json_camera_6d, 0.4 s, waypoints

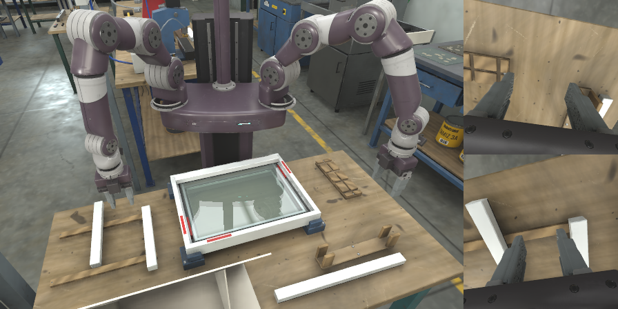R -342 146 903, 1 79 61, 96 -18 21, 44. L 475 89 889, 2 79 61, 29 58 -76, 73. Base. Camera 741, -1 -79 -61
{"right": {"position": [-0.342, 0.146, 0.903], "rotation": [-0.274, -0.587, 0.762, 0.962, -0.176, 0.211], "gripper": 0.044}, "left": {"position": [0.475, 0.089, 0.889], "rotation": [0.957, -0.189, 0.218, 0.288, 0.577, -0.764], "gripper": 0.073}, "base": [0.000, 0.000, 0.000]}

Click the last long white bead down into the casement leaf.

{"right": {"position": [-0.343, 0.147, 0.903], "rotation": [-0.274, -0.586, 0.762, 0.962, -0.176, 0.210], "gripper": 0.044}, "left": {"position": [0.390, 0.150, 0.775], "rotation": [0.937, -0.224, 0.269, 0.350, 0.562, -0.750], "gripper": 0.044}, "base": [0.000, 0.000, 0.000]}
